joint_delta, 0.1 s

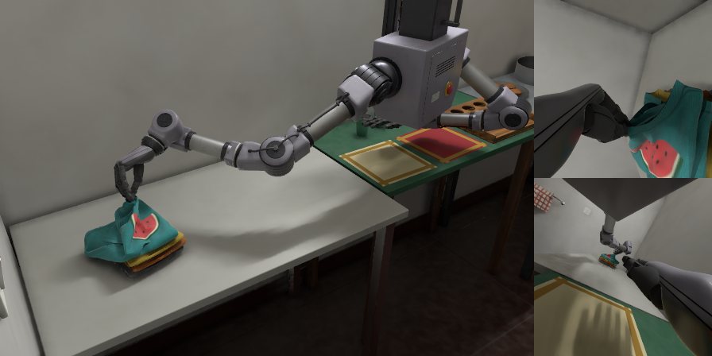R joints -61 14 141 -96 60 96, 108 -39 862, 9 60 -80, 37 72 58, 29, tips 55 104 74, 30 143 97, 5 154 102, -20 144 98, -44 122 85. L joints 23 61 64 0 -77 23, 369 862 962, -45 45 -77, -57 -81 -14, 0, tips 13 -43 125, 21 -52 126, 5 -46 125, -11 -47 122, -28 -48 109. Torso joints 349. Base. Camera -676 1438 1703, 58 -63 -52, -74 -67 -2

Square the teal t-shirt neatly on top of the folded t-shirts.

R499500500500500500499i500500500m500500500r500499500l500500500 L498499505496483519501t507459476i498526487m500511494r500499500l500500500 B500500500
